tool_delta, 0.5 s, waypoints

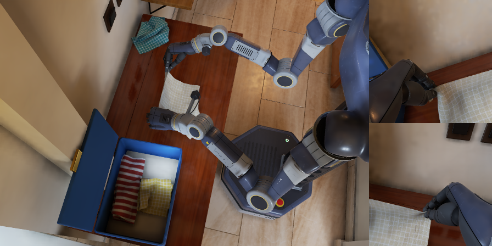R -40 1125 686, -41 79 -45, -91 -28 31, 0, tips 15 46 125, 23 53 127, 3 46 125, -12 47 122, -28 49 110. L -86 1127 489, -25 89 39, 94 31 -10, 0, tips 14 -42 125, 21 -51 126, 3 -48 126, -13 -47 121, -28 -49 109. Base. Camera 1233, 2 93 37, 100 -2 0

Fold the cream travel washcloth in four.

R500473494500496499500t504532484i496477490m502491495r500501500l500500500 L499527494501496502500t505468484i498519492m501510495r500500500l500499500 B500500500
